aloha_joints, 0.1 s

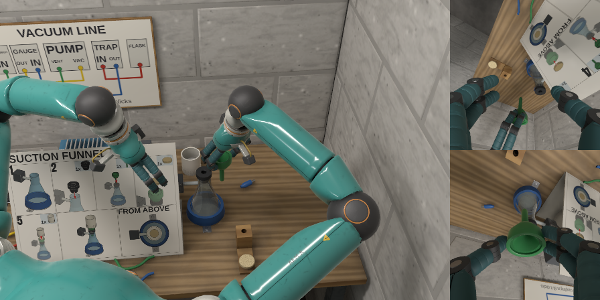R joints 121 69 -66 103 -71 84 103, 499 -110 270, 22 29 -93, -79 61 0, 42, tips 0 -30 145, 12 29 146, -12 30 147. L joints 134 55 -58 116 -67 94 152, 355 13 319, 27 -21 -94, 59 81 0, 68, tips 0 43 146, 12 -42 147, -12 -42 147. Torso joints 431. Base. Camera -308 -389 1097, 69 23 -68, 32 -95 0
[2.332, 0.964, -1.006, 2.029, -1.176, 1.637, 2.648, 0.54, 0.000, 0.043, 0.146, 0.012, -0.042, 0.147, -0.012, -0.042, 0.147, 2.107, 1.207, -1.160, 1.790, -1.236, 1.473, 1.792, 0.33, 0.000, -0.030, 0.145, 0.012, 0.029, 0.146, -0.012, 0.030, 0.147, 0.431, 0.000, 0.000, 0.000]

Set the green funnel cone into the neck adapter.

[2.331, 0.965, -1.005, 2.030, -1.176, 1.636, 2.648, 0.54, 0.000, 0.043, 0.146, 0.012, -0.042, 0.147, -0.012, -0.042, 0.147, 2.104, 1.072, -1.156, 1.652, -1.252, 1.463, 1.662, 0.22, 0.000, -0.012, 0.141, 0.012, 0.016, 0.143, -0.012, 0.016, 0.144, 0.431, 0.000, 0.000, 0.000]
